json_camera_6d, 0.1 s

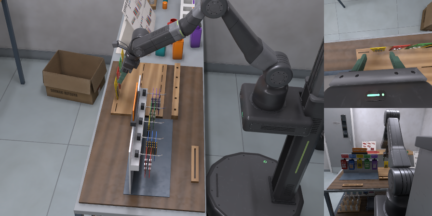R -187 -149 1956, -43 65 63, 6 -67 74, 68. Base. Camera 1375, 4 -73 -68
{"arm": {"position": [-0.187, -0.149, 1.956], "rotation": [-0.901, -0.355, -0.248, 0.062, -0.672, 0.738], "gripper": 0.068}, "base": [0.000, 0.000, 0.000]}

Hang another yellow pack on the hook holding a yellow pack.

{"arm": {"position": [-0.199, -0.132, 1.972], "rotation": [-0.901, -0.355, -0.248, 0.062, -0.673, 0.737], "gripper": 0.068}, "base": [0.000, 0.000, 0.000]}
